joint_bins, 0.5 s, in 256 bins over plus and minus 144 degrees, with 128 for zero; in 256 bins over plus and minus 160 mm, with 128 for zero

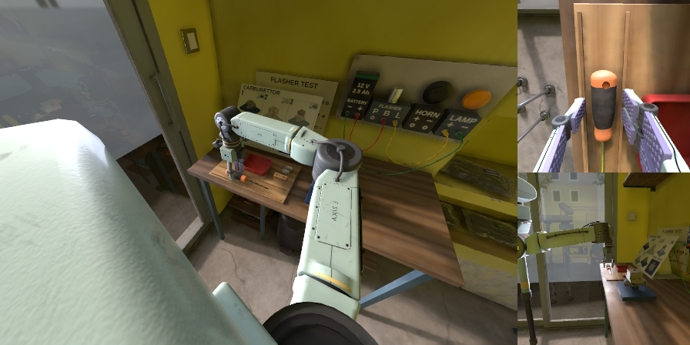R joints -16 98 -92 83 -82 89 -7, 537 497 839, 0 1 -100, 96 28 0, 50. Torso joints 619. Base. Camera 216 57 1352, 52 50 -69, 69 -73 0

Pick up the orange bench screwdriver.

128 128 128 128 128 128 128 52 128 128 128 128
